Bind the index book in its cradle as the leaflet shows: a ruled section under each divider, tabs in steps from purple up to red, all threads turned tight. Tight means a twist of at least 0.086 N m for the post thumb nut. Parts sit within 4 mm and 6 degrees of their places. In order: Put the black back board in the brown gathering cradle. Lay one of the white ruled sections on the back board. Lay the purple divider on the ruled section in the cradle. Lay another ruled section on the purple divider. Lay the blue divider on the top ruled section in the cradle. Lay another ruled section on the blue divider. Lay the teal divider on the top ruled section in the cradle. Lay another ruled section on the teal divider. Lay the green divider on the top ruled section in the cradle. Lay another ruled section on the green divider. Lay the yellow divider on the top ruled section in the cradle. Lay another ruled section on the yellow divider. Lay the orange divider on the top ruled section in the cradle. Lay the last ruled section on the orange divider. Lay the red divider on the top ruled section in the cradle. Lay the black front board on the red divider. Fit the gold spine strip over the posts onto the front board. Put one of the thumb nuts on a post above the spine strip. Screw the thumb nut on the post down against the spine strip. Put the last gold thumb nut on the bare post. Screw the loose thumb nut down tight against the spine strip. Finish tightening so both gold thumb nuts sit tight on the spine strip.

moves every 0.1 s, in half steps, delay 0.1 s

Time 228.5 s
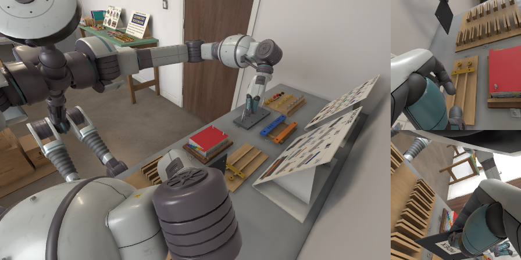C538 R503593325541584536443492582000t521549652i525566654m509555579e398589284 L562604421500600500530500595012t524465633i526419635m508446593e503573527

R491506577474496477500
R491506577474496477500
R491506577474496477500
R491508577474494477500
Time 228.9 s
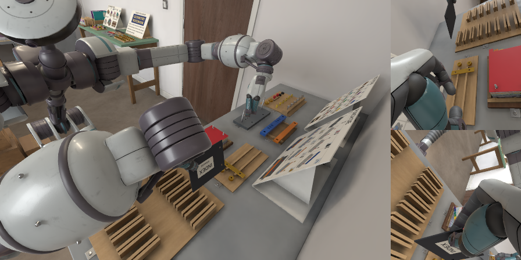C538 R502594339552582521442516580000t521549652i525566654m509555579e396588283 L562604421500600500530500595012t524465633i526419635m508446593e503573527

R491508577474494477500
R491508577474496477500
R491508577474496477500
R494508578474496477500
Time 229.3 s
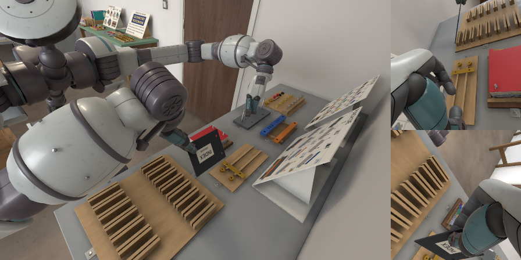C538 R501595357567574505446545571000t521549652i525566654m509555579e398585283 L562604421500600500530500595012t524465633i526419635m508446593e503573527

R494508578474496477500
R493508576474496477500
R493512573474496477500
R494520571474496477500
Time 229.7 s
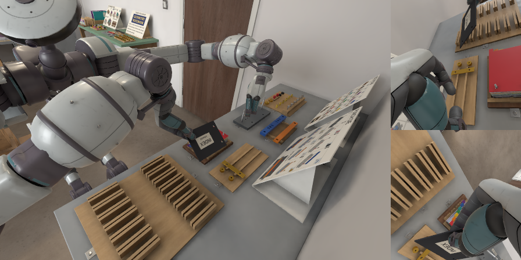C538 R500596374580560493454567558000t521549652i525566654m509555579e404580288 L562604421500600500530500595012t524465633i526419635m508446593e503573527

R496530567474496477500
R499538564474496477500
R501542563472496478500
R501544563472496478500
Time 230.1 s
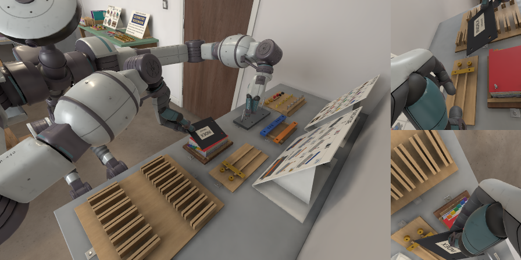C538 R500602388589543485466585541000t521549652i525566654m509555579e413578295 L562604421500600500530500595012t524465633i526419635m508446593e503573527

R499544562474496477500
R500544559475496478500e549494551
R505540548480498485500e543496548
R508536539485498489500e536502543
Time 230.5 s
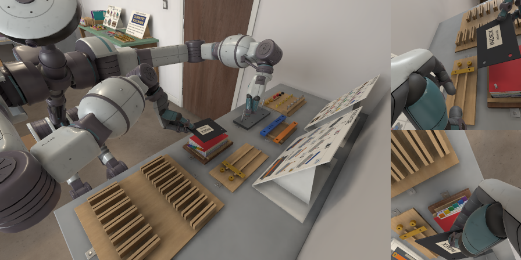C538 R500610400595526481479595525000t521549652i525566654m509555579e422577303 L562604421500600500530500595012t524465633i526419635m508446593e503573527

R507528524e521508527
R506516513499500498500
hold
R500502500
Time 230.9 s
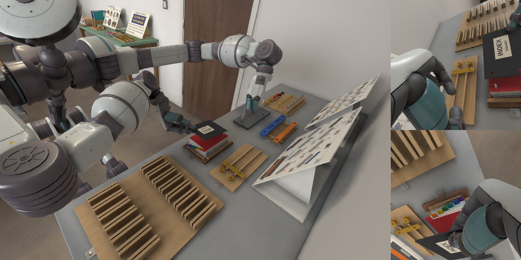C538 R502616406596520480484597518000t521549652i525566654m509555579e427578310 L562604421500600500530500595012t524465633i526419635m508446593e503573527

hold
R500500500
hold
R505500504498500501500
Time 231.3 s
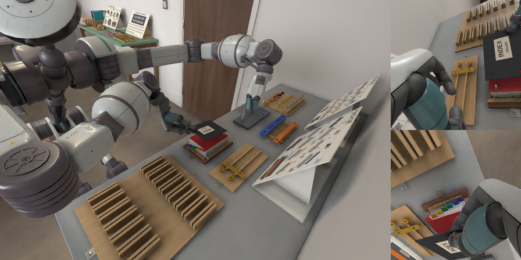C538 R502616406596520480484597518000t521549652i525566654m509555579e427578310 L562604421500600500530500595012t524465633i526419635m508446593e503572527

R507502507496500501500
R511504512496500501500
R515506514495500503500
R511510512
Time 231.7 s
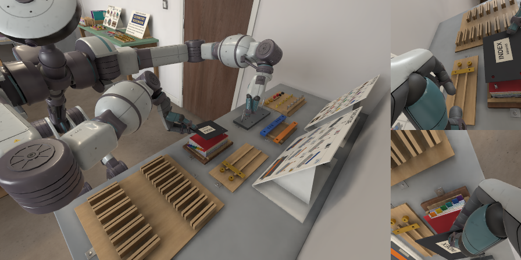C538 R504617408596520479483597516000t521549652i525566654m509555579e430578313 L562604421500600500530500595012t524465633i526419635m508446593e503572527

R506512508498500501500
R504514502
R500514500
R500516500
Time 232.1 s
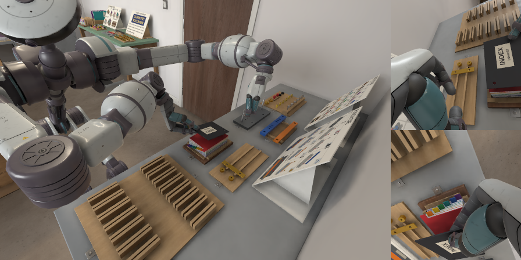C538 R505619409595521479482597514000t521549652i525566654m509555579e431579314 L562604421500600500530500595012t524465633i526419635m508446593e503572527

R500516500
R500512500e500500500
R498508501
R498504501
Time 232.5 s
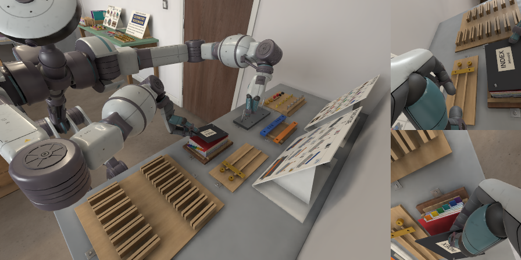C538 R505622409596521479482597514000t521549652i525566654m509555579e431580315 L562604421500600500530500595012t524465633i526419635m508446593e503573527

R499502498
hold
hold
Rt503514496i503486495m500500499 Lt500502500i499498500
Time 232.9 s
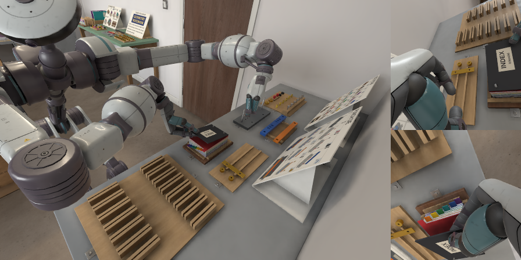C538 R505623409596521479482597514000t521549652i525566654m509555579e430580314 L562604421500600500530500595012t524465633i526419635m508446593e503573527

R500500497t501505499i501495499m500500499 Lt500505500i499494500
Rt500499500i500501500m500500501 Lt500509502i499491500
R500500497m500500501 Lt500511502i499490501
R500500497501500504500t500499499 Lt498511507i498490507
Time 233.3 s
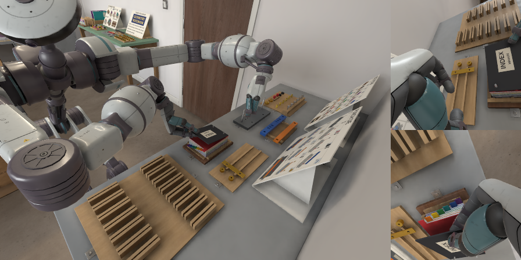C538 R505623409596521479482597514000t521547653i525568655m509555580e430580314 L562604421500600500530500595024t524473635i525410636m508446593e503573527

R500498497501500509500i500501499 Lt497511511i497493510
R503496498503502518500t500497500i499503500 Lt497509514i497489516
R502496496505502524500t500496500i499505500 Lt499509512i498490512
R503496493506500525500i499504500 Lt500511508i500492507
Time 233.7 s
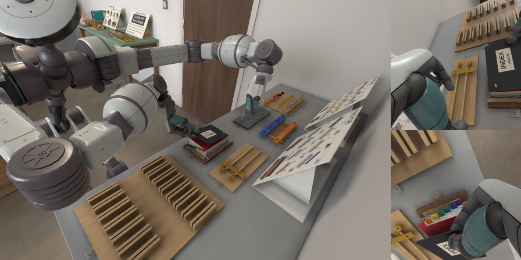C538 R505623408592533479470594516000t521545652i524571654m509555580e430580314 L562604421500600500530500595045t521486649i521396653m508446593e503573527

R500496490506500523500t500499500i500501500 Lt502512504i500490502
R495498486504500517500 Lt502510501i500489501
R488498484504500512500 Lt501511500i500487500
R479494481503498508500 Lt499512500i500490500
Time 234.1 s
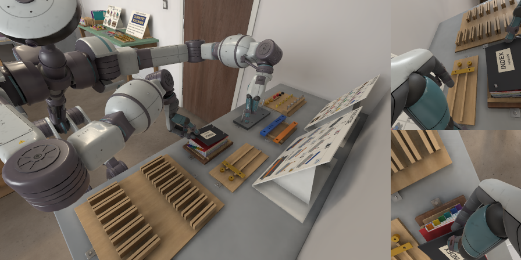C538 R504623405587546481458588520000t521544652i524573654m509555580e429580312 L562604421500600500530500595065t523499653i521383655m508446593e503573527

R471486484505496504500e478494472 Lt498510500i500492500
R463478489512494499500e471496466 Lt499506499
R455470495514490495500t500499500i499502500m500501504e463504455
R449468497517488493500t500498501i499503500m500501506 Lt500501500i500499500
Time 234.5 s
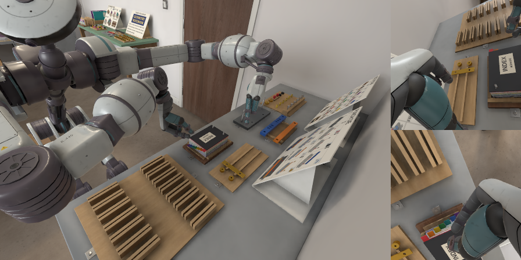C538 R497619403587547487457587523000t521544652i524572654m509556580e425579307 L562604421500600500530500595078t521509653i521376654m508446593e503572527

R448466500519486492500t500497501m500499505
R448470500522484489500m500496507
R451474500524484488500m500499507
R456480500524482488500m500500506
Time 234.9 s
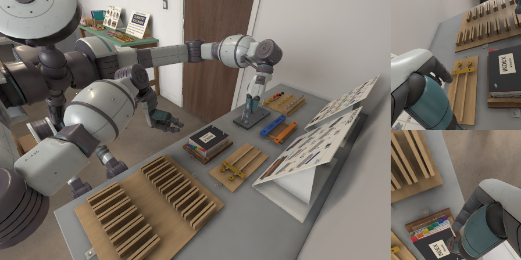C538 R486612403591541503460586531003t521541653i524575654m509553588e415583296 L562604421500600500530500595080t521510653i521374654m508446593e503573527

R460484499524482488500i500501500m500501503
R470488499519486492500m500500502
R480492499514492495500
R491496501
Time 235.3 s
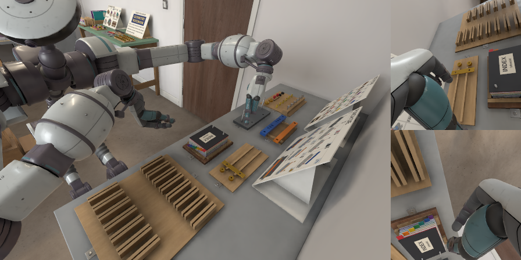C538 R478608404593533519462583541004t521541653i524576654m509554593e401593286 L562604421500600500530500595080t521510653i521374654m508446593e503573527

R498500501502498499500
Re497494495
hold
hold
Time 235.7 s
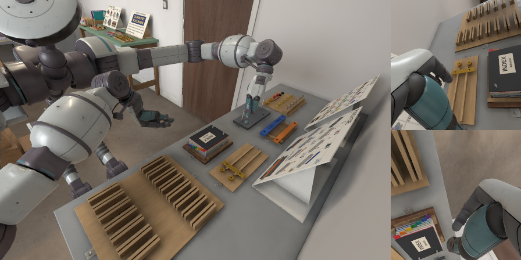C538 R478607404593532520463583541004t521541653i524576654m509554593e400593286 L562604421500600500530500595080t521510653i521374654m508446593e503573527

L498502494500496500500
L495506486500490500500
L490510475500484500500
L487512465500478500500
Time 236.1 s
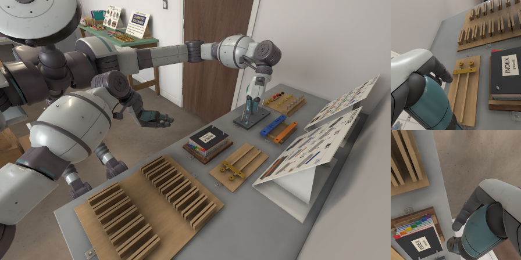C538 R478608404593532520462583541004t521541653i524576654m509554593e400593286 L562605419500600500525500597080t521510653i521374654m508446593e503573528

L486512459499474498500
L484512457497472500500
L486514459497472500500e498494504
L486514459497472500500
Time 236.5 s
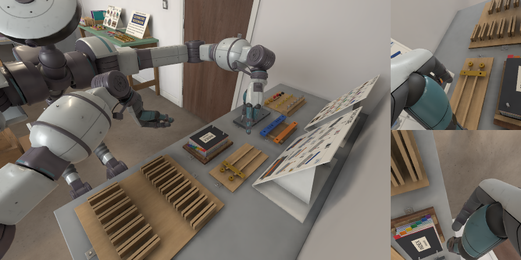C538 R478608404593532520462583541004t521541653i524576654m509554593e400593286 L558609409500600500503500600080t521510653i521374654m508446593e503573528

L484512457499472498500
L483514456499472498500
L484516457497472500500
L484516457497472500500
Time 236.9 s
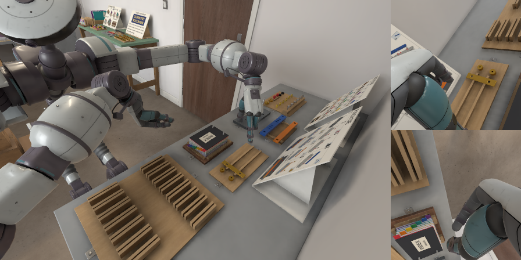C538 R478608404593532520462583541004t521541653i524576654m509554593e400593286 L555612400500600500481500598080t521510653i521374654m508446593e504573527

L484514460499472498500
L485514462499474498500
L486518463499476498500
L489520466499478498500
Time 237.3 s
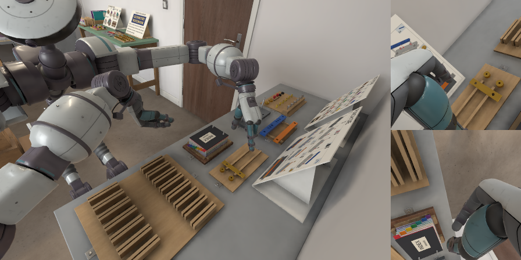C538 R478608404593532520462583541004t521541653i524576654m509554593e400593286 L552615392500600499464501593080t521510653i521374654m508446593e505573524

L490520468499480498500
L488522469499480498500e508496484
L488522469499480498500
L488520469499480498500
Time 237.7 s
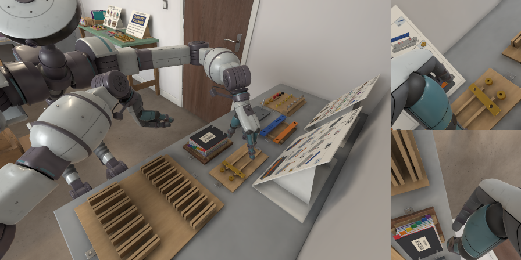C538 R478608404593532520462583541004t521541653i524576654m509554593e400593286 L550619386501600499450501586080t521510653i521374654m508446593e507573520

L490520468500480500500
L491520470500478500500
L488520469499480498500
L489518474499482498500
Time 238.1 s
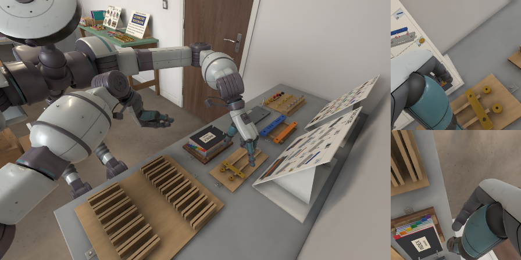C538 R478608404593532520462583541004t521541653i524576654m509554593e400593286 L547624379501600499437502577080t521510653i521374654m508446593e510573514

L492512479500486500500
L495508486500492500500
L498506494
R500500500
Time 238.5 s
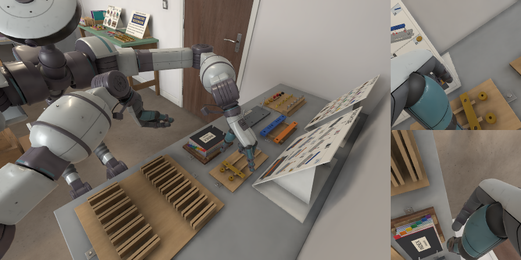C538 R478608404593532520462583541004t521541653i524576654m509554593e400593286 L546626375501600498430502571080t521510653i521374654m508446593e512574509

hold
hold
L500506500
L500514500
L500526500e500500497
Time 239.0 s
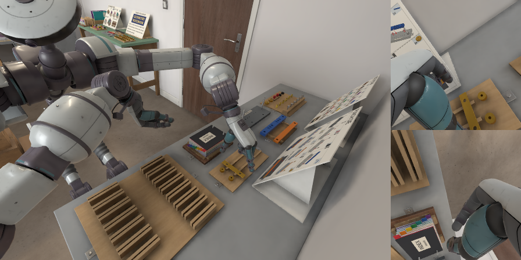C538 R478608404593532520462583541004t521541653i524576654m509554593e400593286 L546627375501600498430502572080t521510653i521374654m508446593e512575509

L500532500
L500532500
L499534498500498500500
L500530500
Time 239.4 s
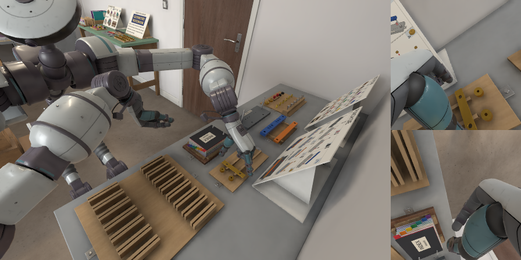C538 R478608404593532520462583541004t521541653i524576654m509554593e400593286 L546634375501600499430502571080t521510653i521374654m508446593e512576509

L500524500
L500516500
L500510500
hold
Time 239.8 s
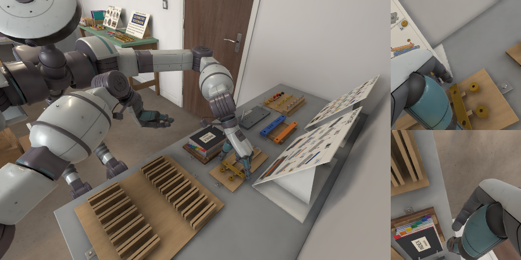C538 R478608404593532520462583541004t521541653i524576654m509554593e400593286 L546639374501600499430502571080t521510653i521374654m508446593e512578509

L500502500
Lt500498501i500504501
Lt500494500i500507500
Lt500495500i500507500
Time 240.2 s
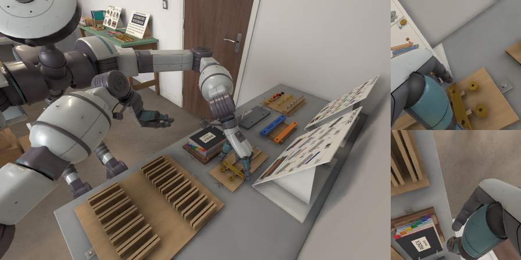C538 R478608404593532520462583541004t521541653i524576654m509554593e400593286 L546639375501600499430502571079t521510653i521375654m508446593e512578509

Li500504500
Lt500500501i500505500
Lt500501501i500504501
Lt500497501i500508501m500500498
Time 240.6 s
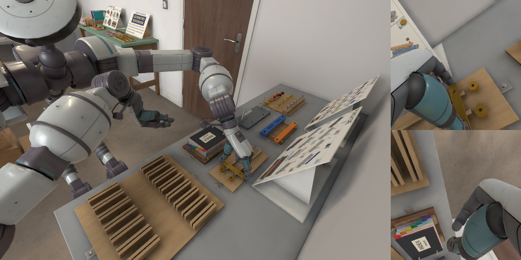C538 R478608404593532520462583541004t521541653i524576654m509554593e400593286 L546639375501600499430502571072t521506654i521383654m508446593e512578509

Lt500491502i501511501m500501496
Lt500489502i501511501
Lt500488502i501511501m500500496
Lm500500496
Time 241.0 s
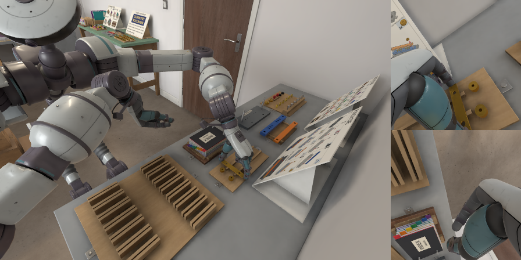C538 R478608404593532520462583541004t521541653i524576654m509554593e400593286 L546639374501600498430502571070t521507654i522386655m508447589e512578509

Lm501500496
Lm501500496
L500500500
L500492500m500500496
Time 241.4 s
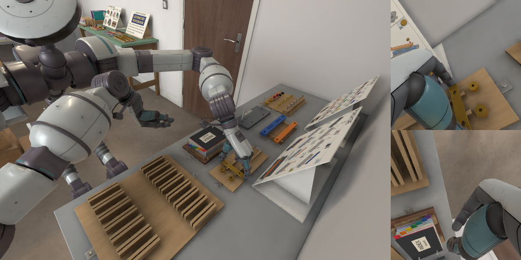C538 R478608404593532520462583541004t521541653i524576654m509554593e400593286 L546639375501600498430502571069t521506654i522386655m509446584e512578509

L500480503
L499468506i500510500m500499497
L498454511t500495500i500506500m500499498
L493446525t500496499i500505499m500498498e490478524
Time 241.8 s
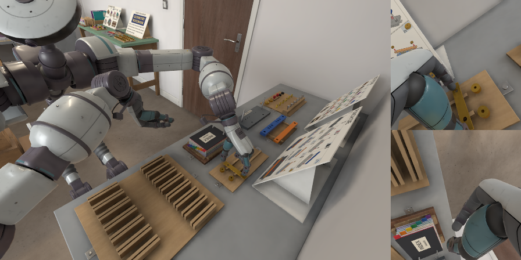C538 R478608404593532520462583541004t521541653i524576654m509554593e400593286 L545634375501600498430502571053t522495656i522397655m509446580e511576511

L492456530t500510497i500497499m500499502
L497478520t500510498i500499495m499501514
Lt500506499i500501492
Lt500497500i500504492
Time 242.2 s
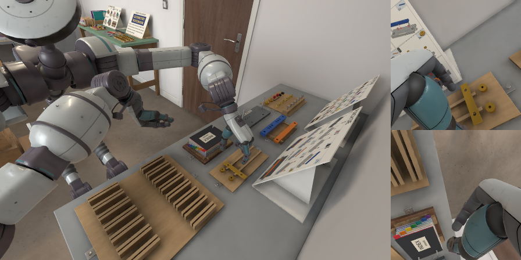C538 R478607404593532520462583541004t521541653i524576654m509554593e400593286 L544626380502600498429502571058t521500654i522398654m509445583e510574515

Lt500496500i501503492
Lt500496500i501504492
Lt500497500i502504492
L500498500t500495499i500497504
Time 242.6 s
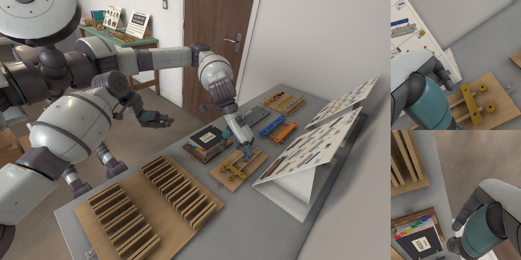C538 R478608404593532520462583541004t521541653i524576654m509554593e400593286 L544627380501600498430502571052t522497654i523404643m508446593e510574514

L501496494t500499500i498483515
L504494488t500504500i498480514
L505498479t501509500i499483507
L505502477t502511500
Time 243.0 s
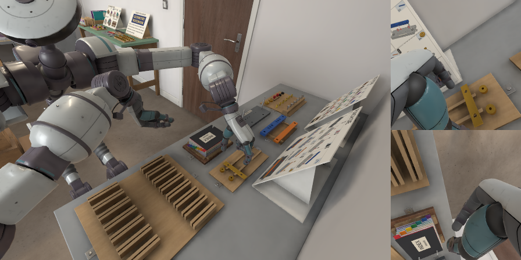C538 R478608404593532520462583541004t521541653i524576654m509554593e400593286 L545626379501600498430502571058t522496653i522389654m508446593e510574513

L506506481t502511500i500490500
L504506488t499508499
L501504494
hold
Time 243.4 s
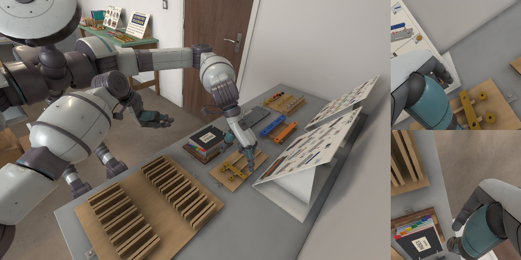C538 R478608404593532520462583541004t521541653i524576654m509554593e400593286 L546627374501600499430502571078t523509653i521375654m508446593e512574509

hold
L500502500
L502506499
L502514499
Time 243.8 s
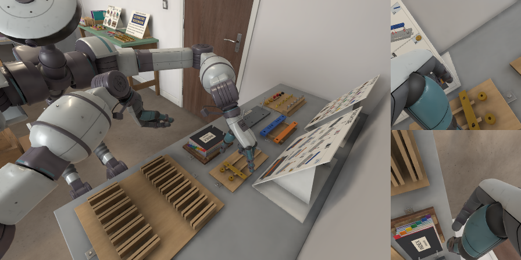C538 R478608404593532520462583541004t521541653i524576654m509554593e400593286 L546627374501600498430502571079t522510653i522375654m508446593e512574509

L502524496
L505532494500502500500
L504534495
L503530498
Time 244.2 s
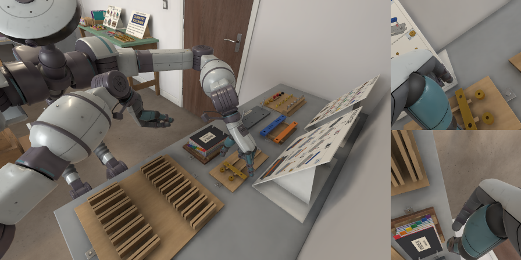C538 R478608404593532520462583541004t521541653i524576654m509554593e400593286 L547633373501600499430502572079t522510653i522375654m508446593e513577508

L502526499e500502497
L500524500
L500516500
L500512500
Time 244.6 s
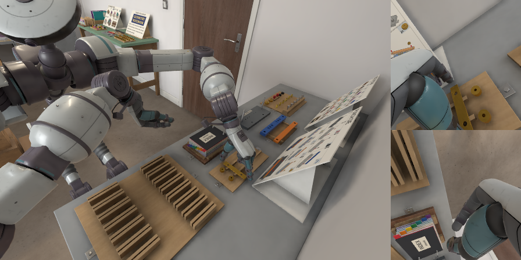C538 R478608404593532520462583541004t521541653i524576654m509554593e400593286 L547639373501600499430502572079t522510653i522375654m508446593e513578508

L500504500
L500502500
hold
Lt500495501i500504501
Lt500492501i500507501
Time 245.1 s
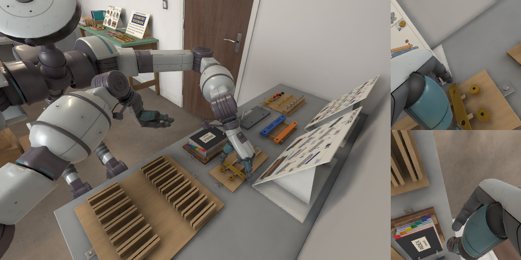C538 R478608404593532520462583541004t521541653i524576654m509554593e400593286 L547639373501600498430502572078t522509653i522375654m508446593e513578508

Li500506500
Li500504500
Lt499499500i500499500
Lt499495501i500505502m500500498
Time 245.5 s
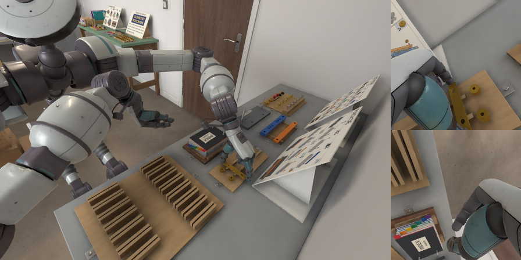C538 R478608404593532520462583541004t521541653i524576654m509554593e400593286 L547639373501600498430502572070t522504653i522380655m508446593e513578508

Lt500490501i500510502m501501496
Lt500489502i500512502
Lt501490501m500500496
Lt501490501m500500496
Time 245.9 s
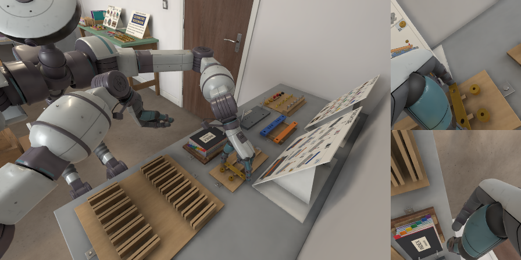C538 R478608404593532520462583541004t521541653i524576654m509554593e400593286 L547639373501600498430502572067t521502654i521382655m509447590e513578508

Li501511501m500500496
Lt500490501m500500496
hold
L500500500m500500496
